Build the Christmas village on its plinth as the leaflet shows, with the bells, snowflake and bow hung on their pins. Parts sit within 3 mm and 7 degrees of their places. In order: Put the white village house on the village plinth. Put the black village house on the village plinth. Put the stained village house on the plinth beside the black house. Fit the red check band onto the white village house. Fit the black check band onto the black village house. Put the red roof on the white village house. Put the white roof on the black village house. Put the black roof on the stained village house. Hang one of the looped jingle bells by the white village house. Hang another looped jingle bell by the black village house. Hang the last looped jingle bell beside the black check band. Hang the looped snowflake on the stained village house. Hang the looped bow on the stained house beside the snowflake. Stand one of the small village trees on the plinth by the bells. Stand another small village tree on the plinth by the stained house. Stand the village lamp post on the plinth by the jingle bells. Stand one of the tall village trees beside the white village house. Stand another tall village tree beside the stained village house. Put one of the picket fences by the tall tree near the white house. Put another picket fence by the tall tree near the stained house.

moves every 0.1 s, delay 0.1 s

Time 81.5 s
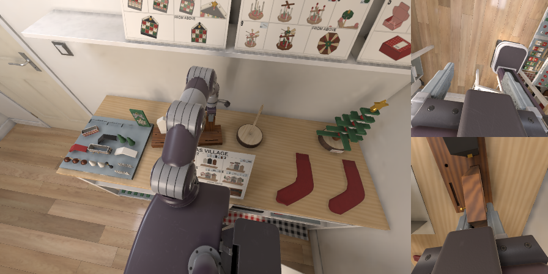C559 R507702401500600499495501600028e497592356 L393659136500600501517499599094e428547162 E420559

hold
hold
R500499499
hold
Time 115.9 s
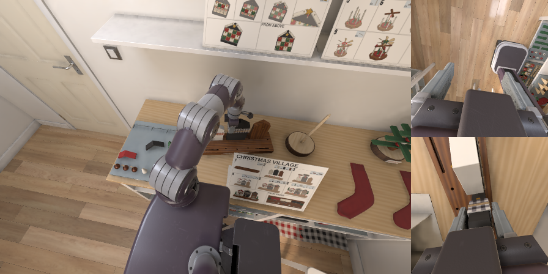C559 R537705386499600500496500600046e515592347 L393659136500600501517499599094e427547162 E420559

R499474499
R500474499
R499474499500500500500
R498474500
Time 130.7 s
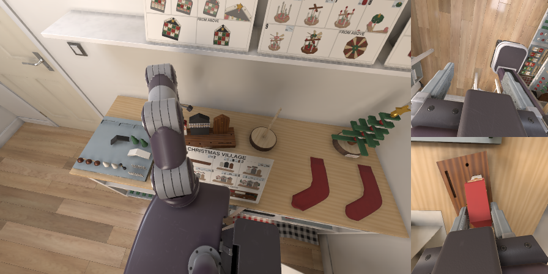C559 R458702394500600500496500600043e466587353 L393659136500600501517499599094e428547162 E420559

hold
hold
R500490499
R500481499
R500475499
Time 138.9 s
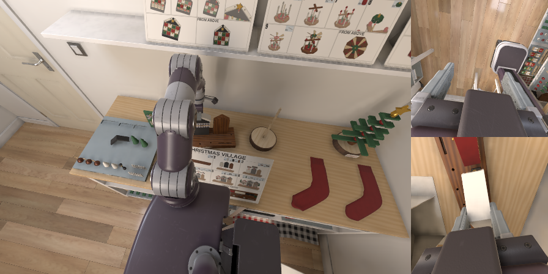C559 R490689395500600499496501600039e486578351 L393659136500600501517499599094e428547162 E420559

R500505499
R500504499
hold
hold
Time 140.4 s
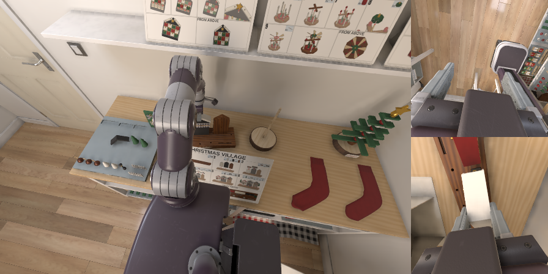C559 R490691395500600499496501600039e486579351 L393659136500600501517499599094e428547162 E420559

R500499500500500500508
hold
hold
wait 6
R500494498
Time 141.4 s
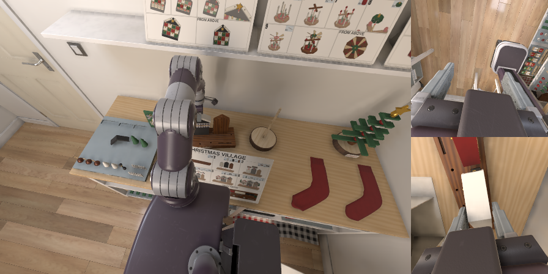C559 R490691395500600499496501600047e486579352 L393659136500600501517499599094e428547162 E420559

R500488498
R500483498
R500481497
R499482495
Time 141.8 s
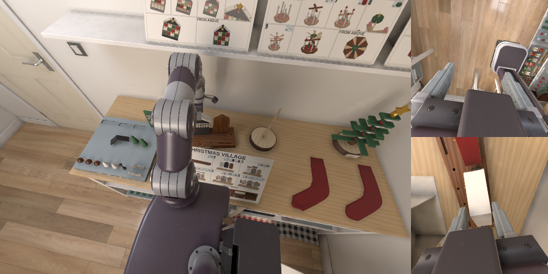C559 R490686395500600500496500600047e486576350 L393659136500600501517499599094e428547162 E420559

R499486491
R498492486500499500500
R498496484
R498499488
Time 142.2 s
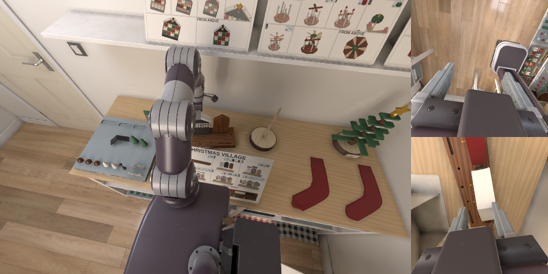C559 R489681391500600500495500600047e486570347 L393659136500600501517499599094e428547162 E420559

R499499495
hold
hold
B501500500
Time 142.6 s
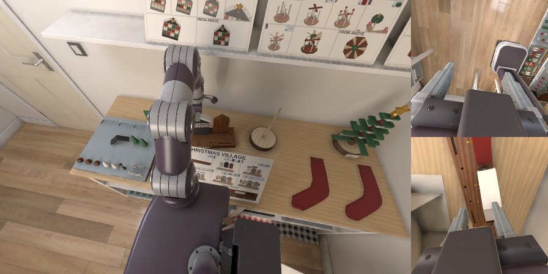C559 R489681389500600500495500600047e485569345 L393659136500600501517499599094e428547162 E420559

B508500500
B522500500
B538500500
B550500500
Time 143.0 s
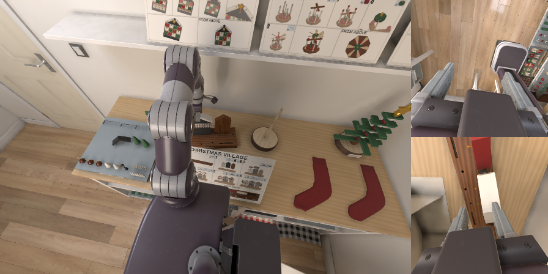C559 R487681389499600500495500600047e484569346 L391658136499600501517499599094e426547162 E420559

B557501500
B558501500
B553500500
R505499498500500500500 B544500500
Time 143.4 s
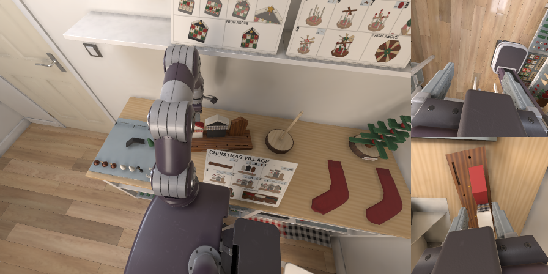C559 R490681389500600499495501600047e490569345 L393659136501600501517499598094e432548161 E420559

R506499499 B530500500
B514500500
hold
hold
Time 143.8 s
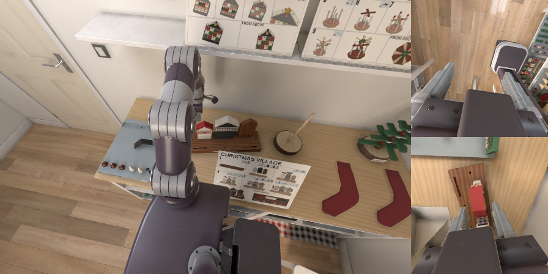C559 R491681389500600499495501600047e488569345 L394659136501600501517499598094e431547161 E420559

R501499499
hold
hold
hold
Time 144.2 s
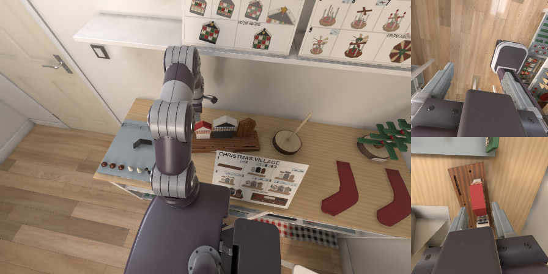C559 R489681389500600499495501600047e485569346 L393659136500600501517499599094e427547162 E420559

hold
hold
R486505497500499500496
R469512494500498500500
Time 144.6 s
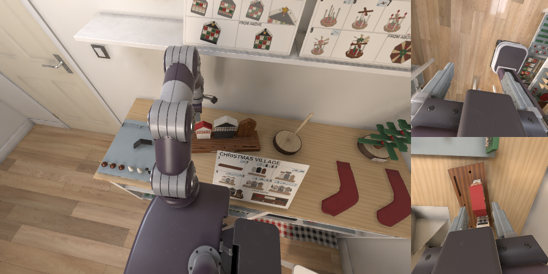C559 R489681389500600499495501600047e485569346 L393659136500600501517499599094e428547162 E420559

R455518492500497500500
R449520491500497500500
R446521490500497501500
R446521490501497501500
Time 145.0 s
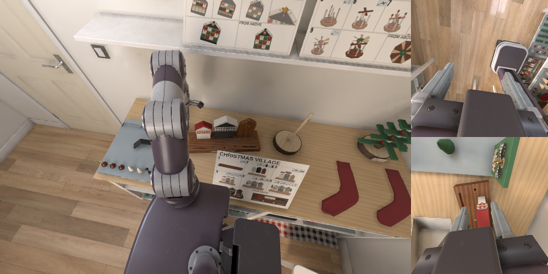C559 R470689386501600499491501600043e475572347 L393659136500600501517499599094e428547162 E420559

R447520490501497501500
R447520490500497501500
R446521490500497501500
R446521491500496501500
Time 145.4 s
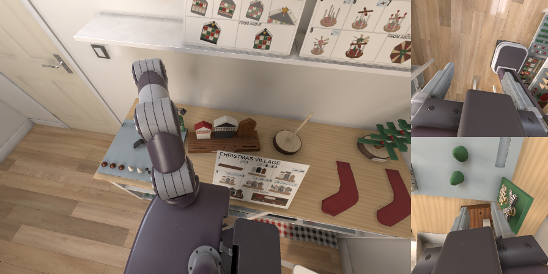C559 R448698382501600499487501599043e461579348 L393659136500600501517499599094e428547162 E420559

R446521490501496501500
R446521490501497501500
R446521490500497502500
R446520491500497502500
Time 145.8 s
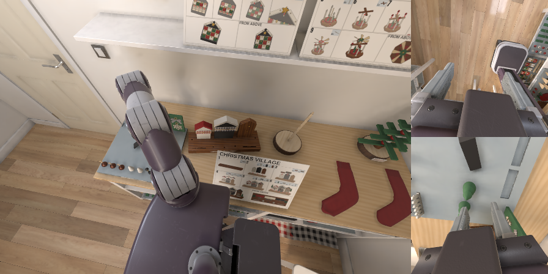C559 R426707377501600500482500598043e446589346 L393659136500600501517499599094e428547162 E420559

R448519491500497501500
R451518491501497501500
R461517492
R473514495500498502500
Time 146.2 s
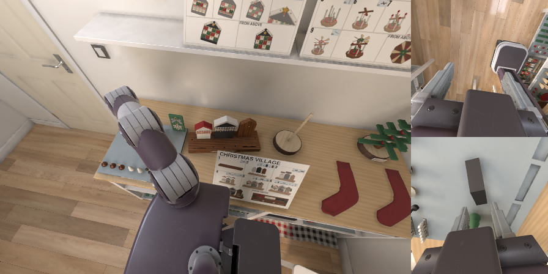C559 R405716374501600500478500598043e433601342 L393659136500600501517499599094e428547162 E420559

R486508498
hold
R500499500
hold
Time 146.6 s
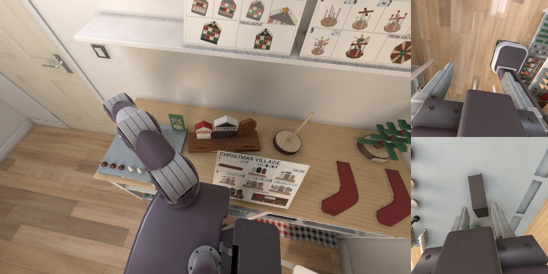C559 R400719373500600500477500597043e429607340 L393659136500600501517499599094e429547162 E420559

hold
hold
R501505500500500499500
R501511500501500498500
R501513500
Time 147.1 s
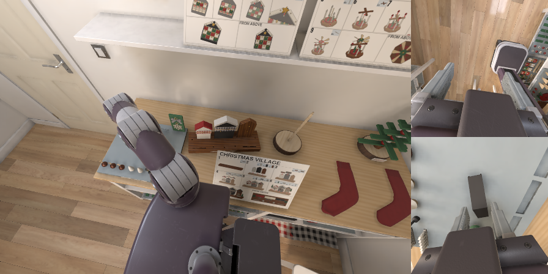C559 R400719373500600500477500597043e429608340 L393659136500600501517499599094e428547162 E420559

R500511500
R501510499
R501509500
R501509500
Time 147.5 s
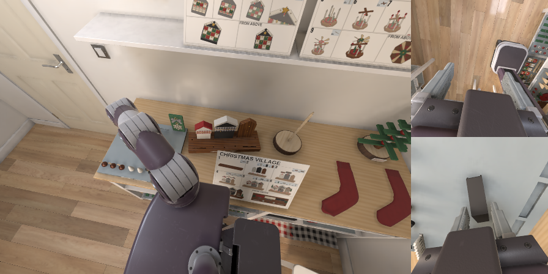C559 R400725373501600500477500597043e429613340 L393659136500600501517499599094e428547162 E420559

R501508500
R501505499
hold
hold
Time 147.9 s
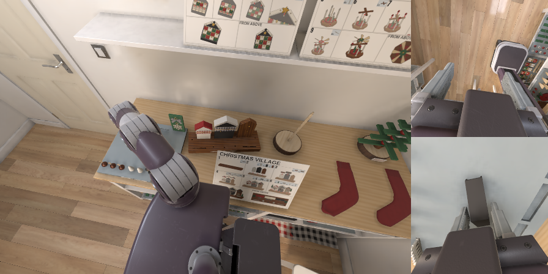C559 R400728373501600500477500597043e429616340 L393659136500600501517499599094e428547162 E420559

R500499500500500500485
hold
hold
hold
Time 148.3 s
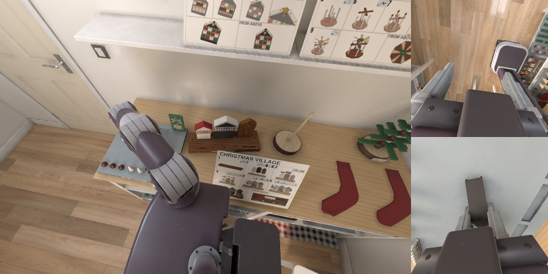C559 R400728373502600500477500597031e429617340 L393659136500600501517499599094e428547162 E420559

R501499500500500500496
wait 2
R501499499
R501497499
R502490499
R503481498499500501500
R507470497
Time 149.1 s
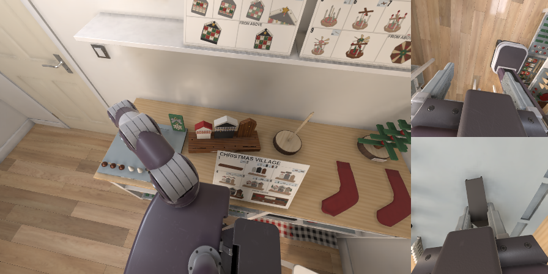C559 R400726373501600501477500597031e429615340 L393659136500600501517499599094e429547162 E420559

R512461495499501500500
R518453494
R522449493500502500500
R529450493
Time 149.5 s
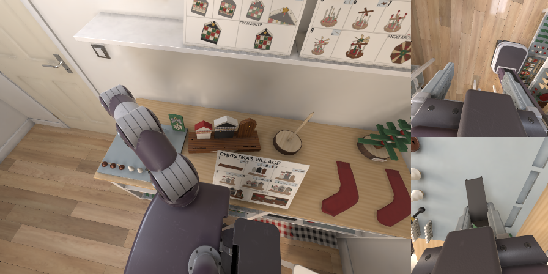C559 R405710371500600500478500598031e432598340 L393659136500600501517499599094e429547162 E420559

R536454494499501499500
R543461496
R549468498499501499500
R555477499
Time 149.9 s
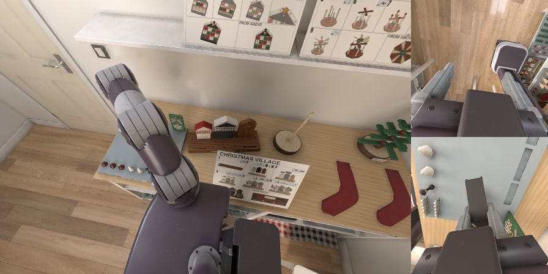C559 R420692370499600500479499598031e441578338 L393659136500600501517499599094e428547162 E420559

R557484500
R559488501
R559490502
R560490502
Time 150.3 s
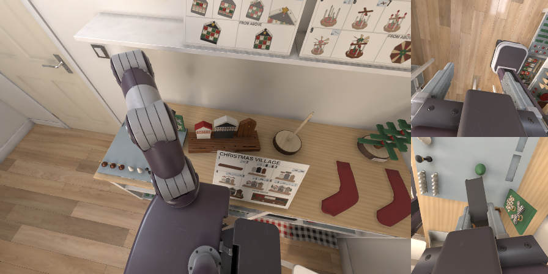C559 R443685370499600500480500598031e455568338 L393659136500600501517499599094e428547162 E420559

R560490502500501498500
R560490501
R559491501
R559491501
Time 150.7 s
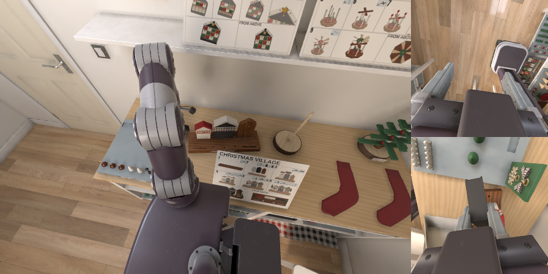C559 R467681371500600500481500598031e470563338 L393659136500600501517499599094e428547162 E420559

R560490502
R560490502
R559490502
R559490501
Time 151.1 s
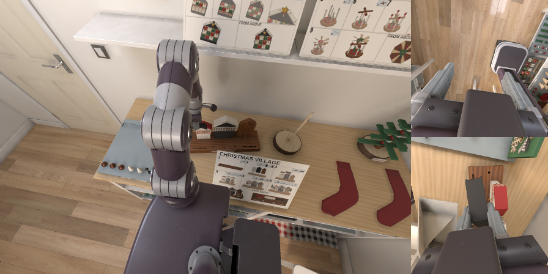C559 R490677372499600500481500598031e485560336 L393659136500600501517499599094e428547162 E420559

R559490501
R559491501
R559491502
R560492504
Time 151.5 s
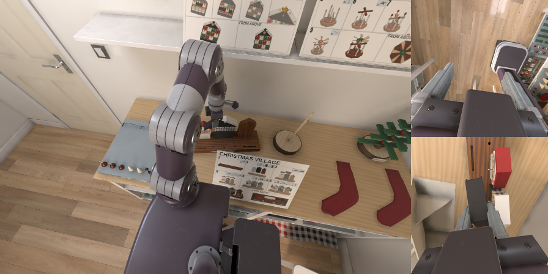C559 R514674373499600500481500598031e498560334 L393659136500600501517499599094e428547162 E420559

R559494506500501498500
R558499509499503499500
R557505514500504499500
R554512520500505499500
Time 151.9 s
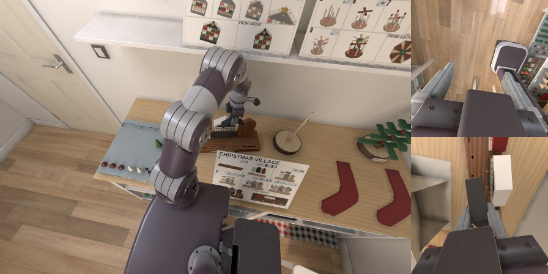C559 R538672376499600499483501599031e510564335 L393659136500600501517499599094e428547162 E420559

R550517524500506499500
R544521526501508499500
R537524525501508499500
R524526518501505499500
